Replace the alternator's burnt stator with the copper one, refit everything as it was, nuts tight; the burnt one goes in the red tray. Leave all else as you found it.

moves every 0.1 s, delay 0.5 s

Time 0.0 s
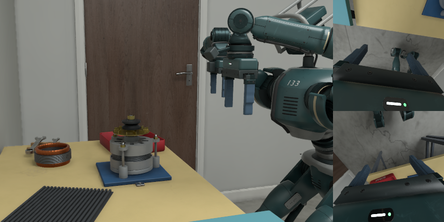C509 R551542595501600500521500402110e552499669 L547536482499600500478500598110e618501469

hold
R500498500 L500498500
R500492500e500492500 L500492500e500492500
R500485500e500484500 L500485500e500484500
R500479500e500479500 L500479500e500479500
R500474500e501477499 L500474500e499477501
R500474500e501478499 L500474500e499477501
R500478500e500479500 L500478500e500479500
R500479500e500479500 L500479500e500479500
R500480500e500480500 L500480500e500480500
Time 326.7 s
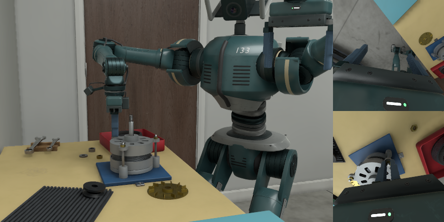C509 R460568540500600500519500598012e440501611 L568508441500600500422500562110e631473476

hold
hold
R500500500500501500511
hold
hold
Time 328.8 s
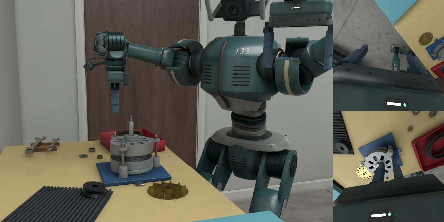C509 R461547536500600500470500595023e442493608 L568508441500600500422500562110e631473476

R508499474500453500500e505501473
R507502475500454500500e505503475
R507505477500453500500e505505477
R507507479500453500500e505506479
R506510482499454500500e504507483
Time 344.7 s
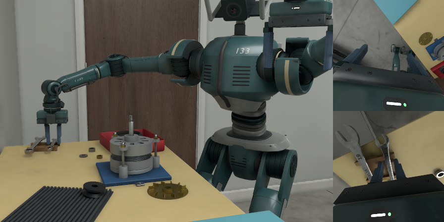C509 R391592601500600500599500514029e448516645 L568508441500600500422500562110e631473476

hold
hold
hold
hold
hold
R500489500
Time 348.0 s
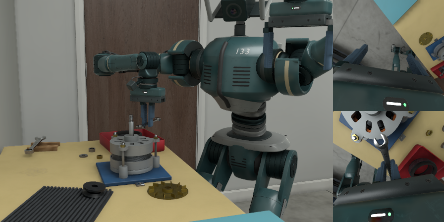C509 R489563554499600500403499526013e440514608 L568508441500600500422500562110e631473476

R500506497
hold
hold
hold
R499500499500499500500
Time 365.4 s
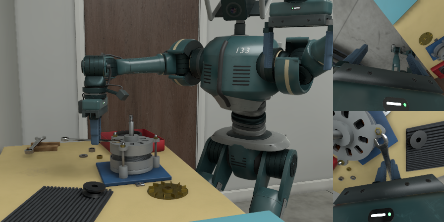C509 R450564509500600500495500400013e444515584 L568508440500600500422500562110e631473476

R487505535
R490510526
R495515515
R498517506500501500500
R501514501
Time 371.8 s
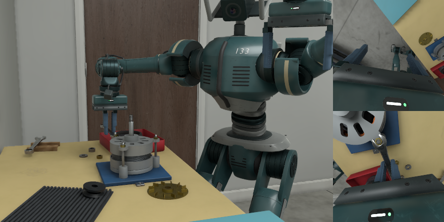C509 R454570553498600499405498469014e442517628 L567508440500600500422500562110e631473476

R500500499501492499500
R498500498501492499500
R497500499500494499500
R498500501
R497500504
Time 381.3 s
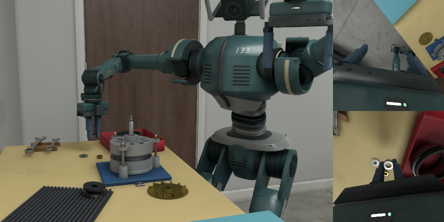C509 R436576579500600500564500577023e451513651 L568508441500600500422500562110e631473476

R529471461500486500500
R528472462500486500500
R528472462500486500500
R528471461500486500500
R528471461500486499500e503479450
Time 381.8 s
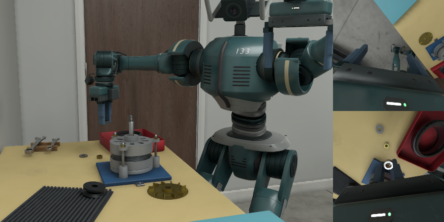C509 R451560559500600500542500591023e442513630 L568508441500600500422500562110e631473476

R525478465499487499500e506476459
R520489473499488500500e506484470
R513503482500490500500
R507514489500491500500
R503516495499494500500
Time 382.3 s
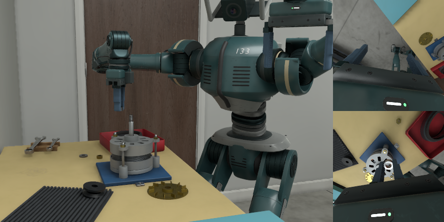C509 R466545538500600501516499599023e440507602 L568508441500600500422500562110e631473476

R501508499499497500500
hold
hold
R499505500
R499511501
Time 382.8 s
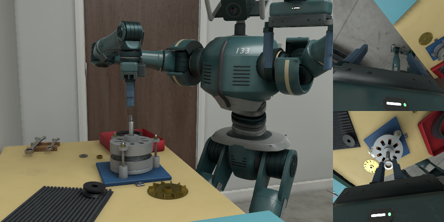C509 R474544526500600500496500600023e442505592 L568508440500600500422500562110e631473476

R500512501
R500510500
R500512500
R500516500
R500519500
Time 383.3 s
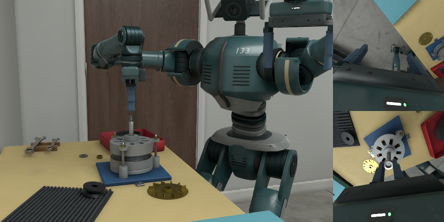C509 R474546526500600500495500600023e442506593 L568508441500600500422500562110e631473476

R499521500
R499521500
R500520500
R500517500
R500512500
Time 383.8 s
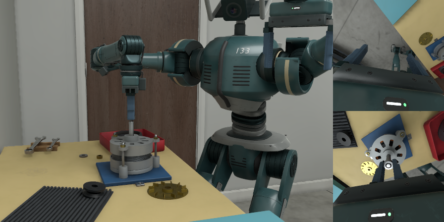C509 R474554526500600500495500600023e441510593 L568508441500600500422500562110e631473476

R500506500
hold
hold
R500500500
hold
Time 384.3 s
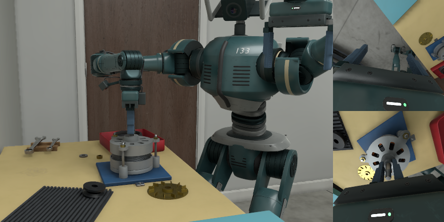C509 R474564526500600500495500600023e441514594 L568508441500600500422500562110e631473476

hold
hold
R500500500500500500514
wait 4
R500492500
R500482500
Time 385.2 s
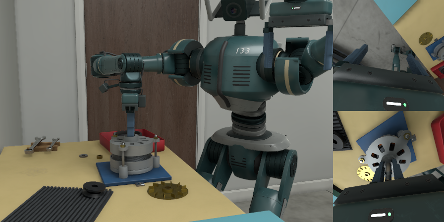C509 R474565526500600500495500600031e441514594 L568508441500600500422500562110e631473476

R501468500
R501457500
R502454498500501500500
R504457495501502500500e504474491
R510472487501502500500e507473484
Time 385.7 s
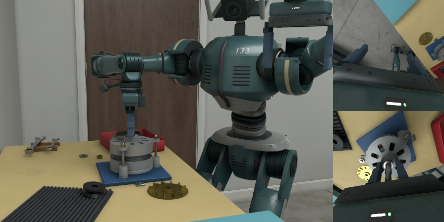C509 R474561526500600500495500600037e441513594 L568508441500600500422500562110e631473476

R516488479500503500500e509481478
R521507472500503500500e511496470
R523522468500503500500
R525530466500502500500
R526532466500502500500
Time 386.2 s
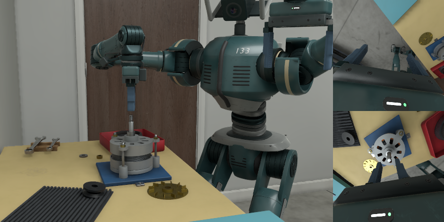C509 R476541525500600500497500600037e443500589 L568508441500600500422500562110e631473476

R525531467499502500500
R525531467499503500500
R524534468
R522538471499503500500
R516542478499503500500
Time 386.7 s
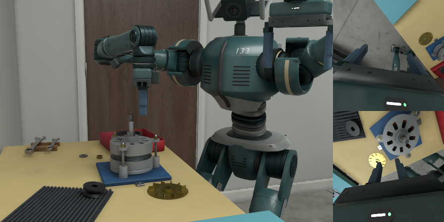C509 R488549509500600501502499600037e451503571 L568508441500600500422500562110e631473476

R511545484
R506539490500502500500
R503529496
R501515499499501500500
R500505500
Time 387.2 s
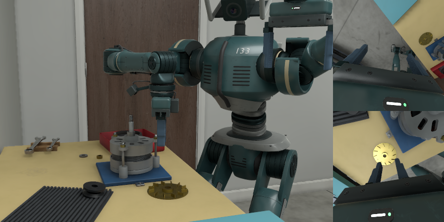C509 R500568492500600500507500600037e462512555 L568508440500600500422500562110e631473476

hold
R500500500
R500500500500500500507
R500506500
R500515500
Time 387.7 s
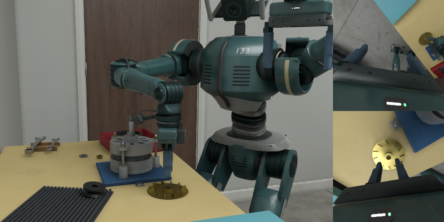C509 R503583489500600500509500600037e465519553 L568508441500600500422500562110e631473476

R499520500
R499520500
R500518501
R500514500
R500508500
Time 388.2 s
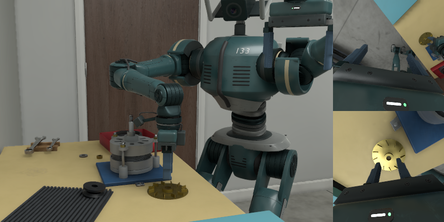C509 R503586489500600500509500600044e465520553 L568508441500600500422500562110e631473476

hold
hold
hold
R500500500500500500481
hold
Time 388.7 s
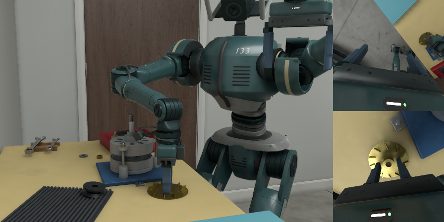C509 R503594489500600500509500600044e466525553 L568508441500600500422500562110e631473476

hold
hold
hold
hold
R500496500
R500485500
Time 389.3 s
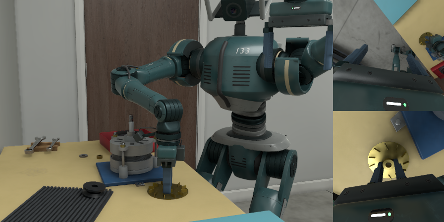C509 R503594489500600500509500600030e466525553 L568508441500600500422500562110e631473476

R500470500
R500456500500499500500
R500447500500498500500
R500443500
R499444503500499500500
R495445507500498500500
R489450515
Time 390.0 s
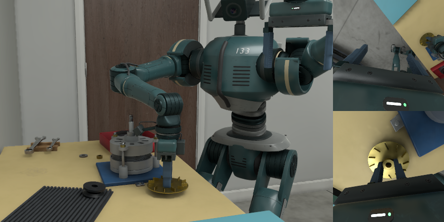C509 R503586489500600500509500600030e465519553 L568508441500600500422500562110e631473476

R481457526501498500500
R474469534501498500500
R470479540
R467486543500499500500
R466489545500498500500
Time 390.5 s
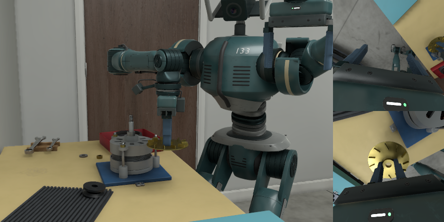C509 R501556491500600499506501600030e462504557 L568508440500600500422500562110e631473476

R468491543
R472494537501499500500
R478501528501499500500
R486510517
R494513508500499500500
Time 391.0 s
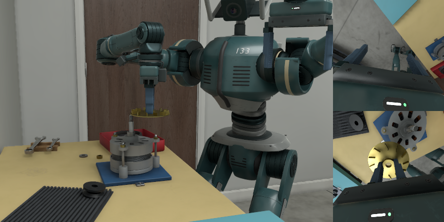C509 R486542511500600499503501600030e448500578 L568508441500600500422500562110e631473476

R499508502
hold
R500500500
hold
hold
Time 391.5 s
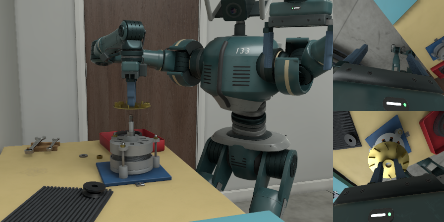C509 R474543526500600500501500600030e442503593 L567508441500600500422500562110e631473476

R500505500
R500510500
R500512500
R500511500e499501503
R500514500
R500517500
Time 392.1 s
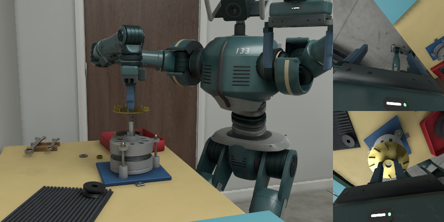C509 R474546526500600500500500600030e442504593 L568508441500600500422500562110e631473476

R500520500
R500521500
R500518500
R500513500
hold
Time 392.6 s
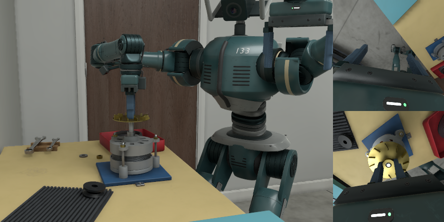C509 R474553526500600500500500600030e442506593 L568508441500600500422500562110e631473476

hold
R500502500500500500515
hold
hold
hold
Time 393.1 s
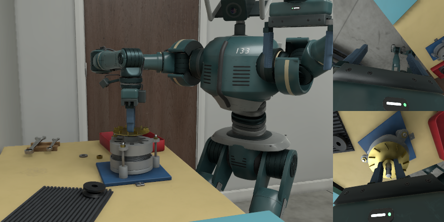C509 R474561526500600500500500600030e441510594 L568508441500600500422500562110e631473476

hold
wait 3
R500500501
R500491501
R500479501
R500464500
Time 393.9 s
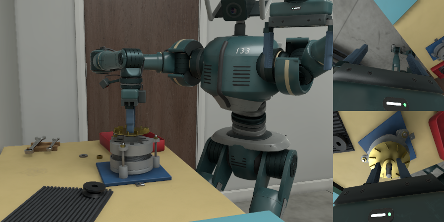C509 R474561526500600499500501600044e441510594 L568508441500600500422500562110e631473476

R500455499
R499454496500501500500
R496461491501502500500
R492478481501502500500
R489496473500502500500
R486514467
